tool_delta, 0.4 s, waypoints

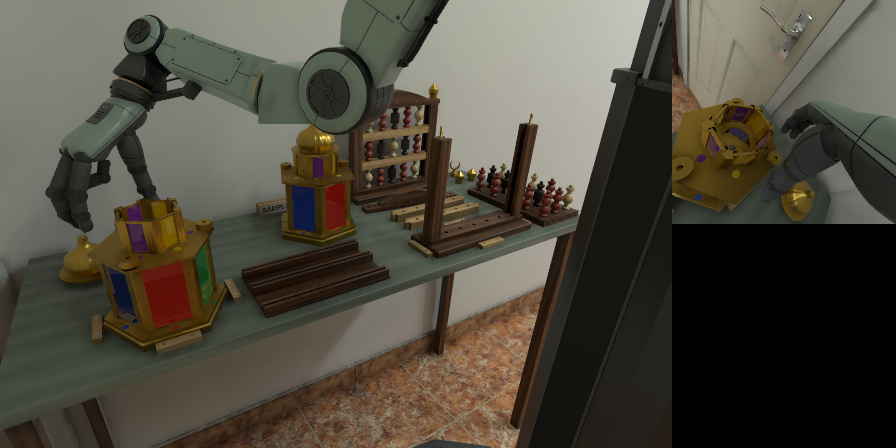R -345 252 590, -1 100 -1, -60 -1 -80, 95, tips 19 -2 150, 30 111 150, 8 113 150, -13 48 80. Base. Camera 423, 0 43 90, 100 1 0

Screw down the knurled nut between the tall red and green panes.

R502500496501500488475t500510499i500482500m500482500r500500500 B500500500
